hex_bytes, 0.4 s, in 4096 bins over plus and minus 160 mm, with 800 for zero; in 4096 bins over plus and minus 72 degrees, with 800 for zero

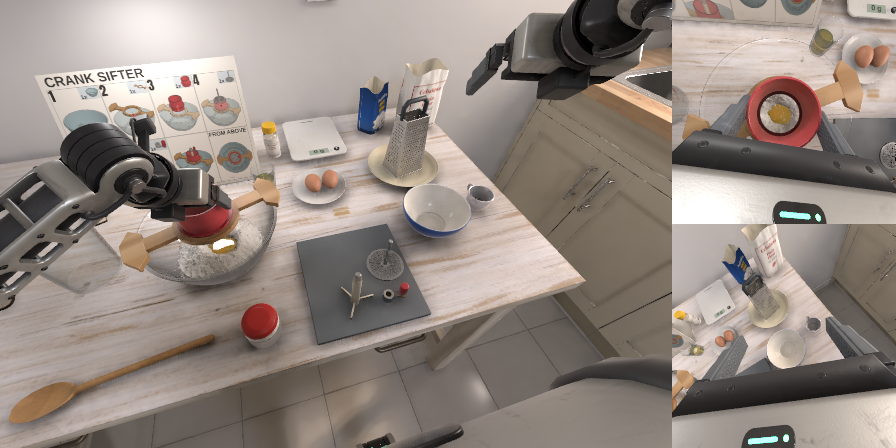R 256 177 403, 8 71 70, 99 0 -11, 110. L -247 360 351, -4 85 53, 100 1 6, 86. Base. Head -16 50. Camera 519, 0 76 64, 100 0 0

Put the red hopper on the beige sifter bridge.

8008008008008008000007F880880A800800800000800800800800800
